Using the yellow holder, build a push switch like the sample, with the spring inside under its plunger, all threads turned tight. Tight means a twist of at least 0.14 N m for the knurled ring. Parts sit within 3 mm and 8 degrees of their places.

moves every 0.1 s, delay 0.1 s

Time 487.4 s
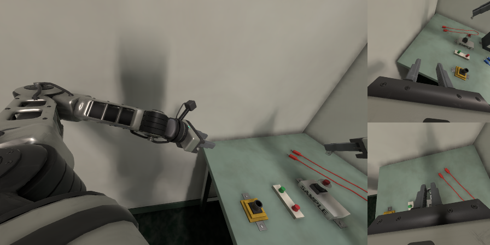C535 R614571319490574566599500516012e614556215 L522576330576557532538500408040e409535320

hold
hold
B499500499
B492500495
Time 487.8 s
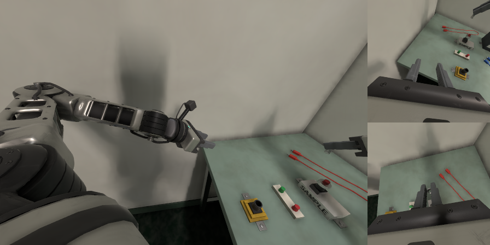C535 R613570319490574566599500516012e614556216 L522576330576557532538500408040e409535320

B480500488
B466501479
R499498498500501500500 B454501471
R500499498 L500499499 B446502466
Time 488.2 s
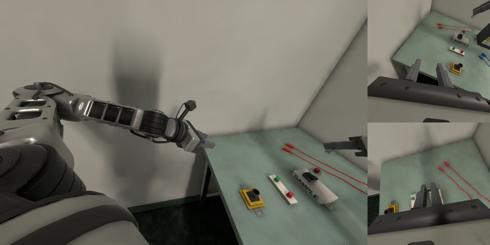C535 R611570318491574566599500514012e611556218 L520577330576557530537500407040e408535324

B441502463
B439502462
B441502463
B447502467
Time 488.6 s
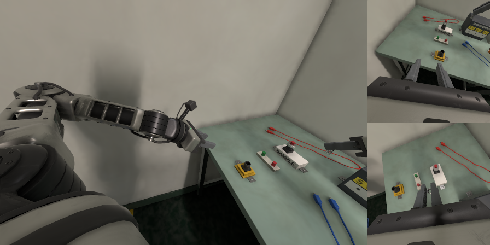C535 R612569313492574566599500512012e612554214 L522575326577557529536500407040e409533322

B457501473
B469501480
B482500488
R500501502 L500501501
